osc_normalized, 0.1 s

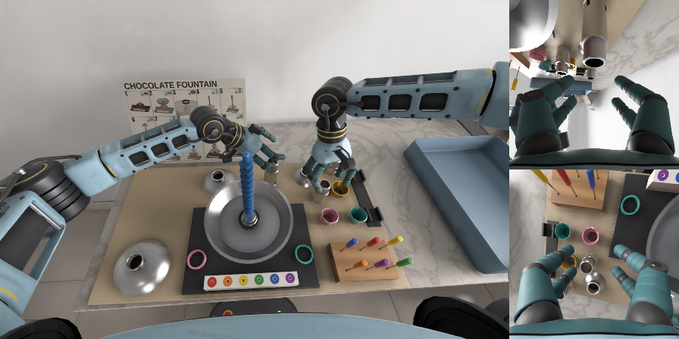R 409 -212 192, -27 -17 -95, -17 98 -13, 54, tips 19 -35 131, 19 35 131, -19 35 131, -19 -35 131. L 520 -74 189, 19 -72 -67, 97 26 0, 54, tips 19 35 131, 19 -35 131, -19 -35 131, -19 35 131. Base. Head -3 54. Camera 128 -3 644, 59 -3 -81, -5 -100 0

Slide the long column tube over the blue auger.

[0.027, -0.012, -0.012, 0.076, -0.096, 0.211, 0.03, 0.000, 0.000, 0.000, 0.000, 0.000, 0.000, 0.000, 0.000, 0.000, 0.000, 0.000, 0.000, 0.000, 0.000, 0.000, 0.000, 0.000, 0.000, 0.04, 0.000, 0.000, 0.000, 0.000, 0.000, 0.000, 0.000, 0.000, 0.000, 0.000, 0.000, 0.000, 0.000, 0.000, 0.000, 0.000, 0.000]
